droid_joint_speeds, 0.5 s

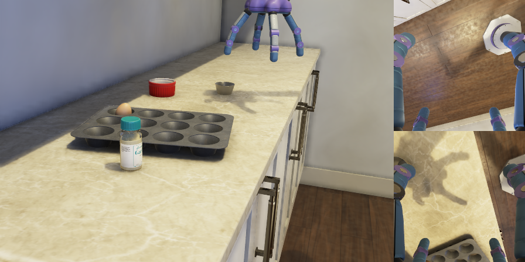R joints -4 100 89 -112 103 57, 475 -663 176, 0 0 -100, 0 100 0, 195, tips 0 -110 179, 109 0 179, 0 109 179, -109 0 179. L joints -1 137 118 156 -81 133, 444 406 285, 0 0 -100, 0 -100 0, 195, tips 0 110 179, 110 0 179, 0 -110 179, -110 0 179. Camera 817 638 356, -11 -94 -31, -99 10 4

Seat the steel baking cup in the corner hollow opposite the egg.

[-0.02, 0.06, -0.06, 0.11, -0.12, 0.00, 0.11, 0.000, 0.026, 0.001, -0.028, 0.000, 0.001, 0.000, -0.028, 0.001, 0.028, 0.000, 0.001, 0.00, 0.00, 0.00, 0.00, 0.00, 0.00, 0.00, 0.000, 0.000, 0.000, 0.000, 0.000, 0.000, 0.000, 0.000, 0.000, 0.000, 0.000, 0.000]
